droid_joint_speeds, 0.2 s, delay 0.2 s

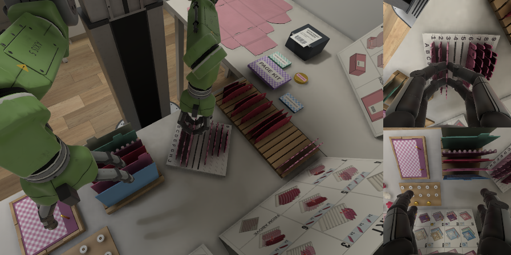R joints 19 -26 85 48 128 138 19, 453 -323 230, 0 0 -100, 0 100 0, 126, tips 18 -74 147, 18 74 147, -18 74 147, -18 -74 147. L joints -35 -22 43 76 39 -111 -64, 369 -19 77, 5 -9 -99, 72 70 -3, 0, tips 19 5 145, 18 -6 146, -18 -6 145, -18 5 145. Torso joints 842. Base. Camera 643 -239 654, -41 31 -86, 56 83 4

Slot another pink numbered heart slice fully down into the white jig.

[0.00, 0.00, 0.00, 0.00, 0.00, 0.00, 0.00, 0.00, 0.000, 0.000, 0.000, 0.000, 0.000, 0.000, 0.000, 0.000, 0.000, 0.000, 0.000, 0.000, 0.00, 0.02, -0.05, -0.02, -0.04, 0.07, -0.04, 1.00, 0.000, 0.000, 0.000, 0.000, 0.000, 0.000, 0.000, 0.000, 0.000, 0.000, 0.000, 0.000, 0.000, 0.000, 0.000, 0.00]
